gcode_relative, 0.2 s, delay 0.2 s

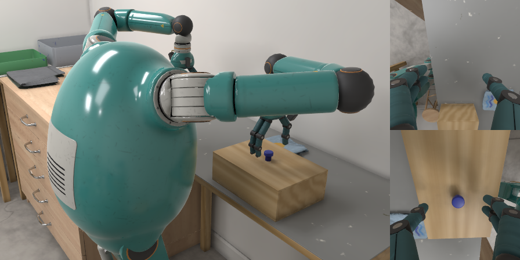R 349 -174 148, 0 0 -100, -100 1 0, 104, tips 0 -61 146, 12 61 147, -12 61 147. L 340 263 197, 0 1 -100, 100 -8 0, 105, tips 0 62 146, 12 -60 147, -12 -61 147. Base. Camera -504 -937 677, 55 73 -40, 80 -60 1

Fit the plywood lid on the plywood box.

T1 G91 G1 X-0.4 Y-7.6 Z19.8 A0.0 B0.0 C0.0 S119.2
T1 M100 (thumb) 0.0 -1.3 0.0
T2 G91 G1 X0.0 Y0.0 Z0.0 A0.0 B0.0 C0.0 S105.9
